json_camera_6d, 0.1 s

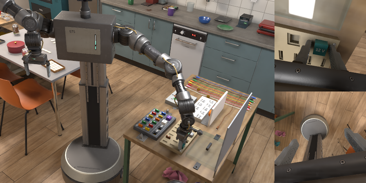R -559 -100 1569, -6 83 55, -99 -10 4, 110. L 265 317 1643, -6 83 55, -57 42 -70, 42. Base. Camera 1169, 6 -83 -55
{"right": {"position": [-0.559, -0.100, 1.569], "rotation": [-0.088, 0.546, -0.833, -0.994, -0.096, 0.042], "gripper": 0.110}, "left": {"position": [0.265, 0.317, 1.643], "rotation": [0.818, 0.356, -0.452, -0.573, 0.423, -0.702], "gripper": 0.042}, "base": [0.000, 0.000, 0.000]}

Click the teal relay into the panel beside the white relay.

{"right": {"position": [-0.559, -0.100, 1.570], "rotation": [-0.088, 0.546, -0.833, -0.994, -0.096, 0.042], "gripper": 0.110}, "left": {"position": [0.265, 0.318, 1.643], "rotation": [0.818, 0.355, -0.453, -0.573, 0.423, -0.702], "gripper": 0.002}, "base": [0.000, 0.000, 0.000]}
